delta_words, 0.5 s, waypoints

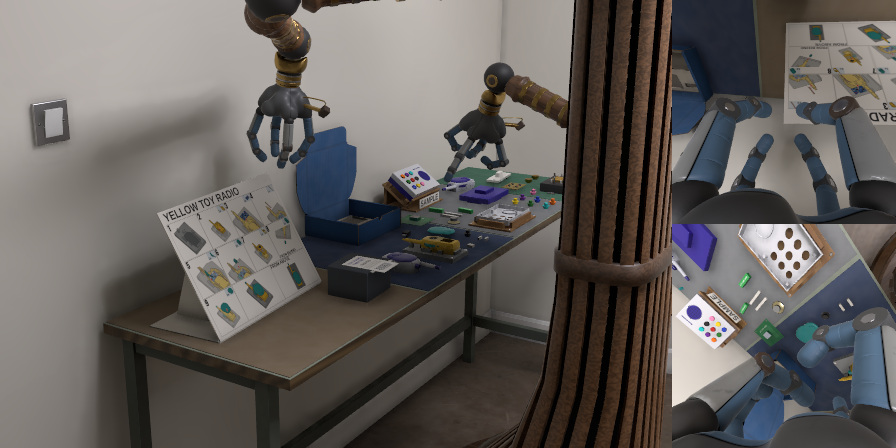R 380 586 2565, -20 93 31, -57 15 -81, 84, tips 0 35 122, 35 0 132, -1 139 161, -34 0 132. L -144 471 2190, -16 98 13, 24 17 -95, 55, tips 0 37 179, 37 0 179, 0 -37 179, -37 0 179. Base. Camera 783, 0 28 96, 100 1 0

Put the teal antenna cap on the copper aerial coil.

R right 2 up 3 away 1 tipaway 0 open 1t500500500i500500500m500502499r500500500 L left 96 down 12 near 67 tipnear 11 tipright 15 open 1t500500500i500500500m500500500r500500500 B500500500
